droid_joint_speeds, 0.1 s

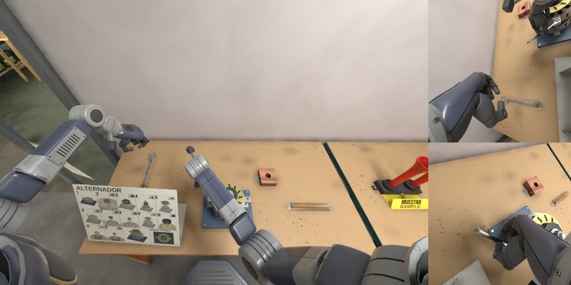R joints -45 28 10 63 -18 -87 102, 456 60 119, -9 42 -90, 43 -80 -42, 1, tips 17 34 107, 19 55 108, 6 45 62, -10 43 56, -22 42 50. L joints 59 66 -79 74 76 -70 -47, 547 330 273, -1 25 -97, -58 79 21, 8, tips 18 -31 106, 18 -64 108, 6 -44 74, -10 -41 66, -22 -39 60. Torso joints 831. Base. Head 0 50. Camera 111 3 838, 64 0 -77, 0 -100 0

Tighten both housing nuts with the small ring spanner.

[0.00, 0.02, 0.04, -0.02, -0.05, -0.06, 0.22, 1.00, 0.000, 0.000, 0.000, 0.000, 0.000, 0.000, 0.000, 0.000, 0.000, 0.000, 0.000, 0.000, 0.000, 0.000, 0.000, 0.00, 0.00, 0.00, 0.00, 0.00, 0.00, 0.00, 0.92, 0.000, 0.000, 0.000, 0.000, 0.000, 0.000, 0.000, 0.000, 0.000, 0.000, 0.000, 0.000, 0.000, 0.000, 0.000, 0.000, 0.000, 0.000, 0.00, 0.00, 0.00]
